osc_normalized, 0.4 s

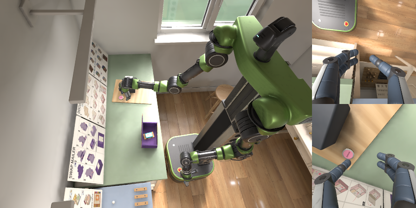R 614 -432 104, 1 5 -100, -51 86 4, 62, tips 0 -40 146, 12 38 147, -12 39 147. L 265 293 22, -4 9 -100, -1 100 9, 26, tips 0 22 145, 12 -21 147, -12 -21 146. Base. Camera 591 453 1387, -15 -51 -85, -98 18 6

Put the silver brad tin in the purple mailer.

[0.102, -0.201, 0.051, -0.007, -0.041, 0.030, 0.01, 0.000, 0.000, 0.000, 0.000, 0.000, 0.000, 0.000, 0.000, 0.000, 0.000, 0.000, 0.000, 0.000, 0.000, 0.000, 0.59, 0.000, 0.000, 0.000, 0.000, 0.000, 0.000, 0.000, 0.000, 0.000, 0.000, 0.000, 0.000]
